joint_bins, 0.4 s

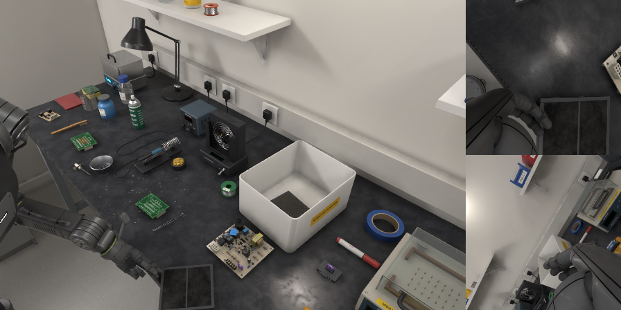R joints 15 43 -3 110 -61 64 -129, 448 -162 412, -35 93 14, 88 37 -31, 81, tips 13 -10 103, 18 89 104, 3 90 105, -11 90 102, -24 88 86. L joints -40 11 -11 124 -5 -44 156, 326 159 60, 84 -47 -29, 5 -46 89, 32, tips 13 -17 104, 20 -62 105, 5 -62 105, -8 -34 55, -18 -33 50. Torso joints 927. Camera 550 -330 858, -2 78 -63, 100 1 -1

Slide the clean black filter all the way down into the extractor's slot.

128 128 128 128 128 128 128 255 128 128 128 128 128 128 128 128 128 128 128 128 128 128 128 129 106 126 115 150 137 144 103 128 128 128 128 128 128 128 128 128 128 128 128 128 128 128 128
